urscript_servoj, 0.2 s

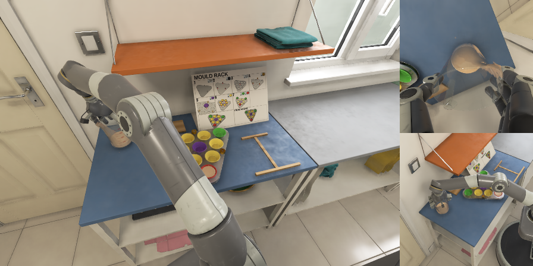R joints -7 47 15 52 -54 93 -41, 782 115 875, 14 -21 -97, 82 57 0, 106, tips 0 -64 176, 30 60 178, 0 66 178, -30 58 178. Torso joints 543. Base. Head -31 42. Camera 12 114 1419, 63 -38 -67, -52 -86 0
servoj([-0.1248, 0.8290, 0.2683, 0.9094, -0.9404, 1.6286, -0.7099])
rq_move(77)
set_thumb([0.000, -0.064, 0.176])
set_index([0.030, 0.060, 0.178])
set_middle([0.000, 0.066, 0.178])
set_ring([-0.030, 0.058, 0.178])
set_torso([0.543])
set_base([0.000, 0.000, 0.0000])
set_head([-0.5420, 0.7369])

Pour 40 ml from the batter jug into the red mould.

servoj([-0.1172, 0.8220, 0.2739, 0.9256, -0.9311, 1.6108, -0.6996])
rq_move(102)
set_thumb([0.000, -0.033, 0.174])
set_index([0.030, 0.040, 0.177])
set_middle([0.000, 0.046, 0.178])
set_ring([-0.030, 0.039, 0.177])
set_base([0.000, 0.000, -0.0004])
set_head([-0.5402, 0.7369])
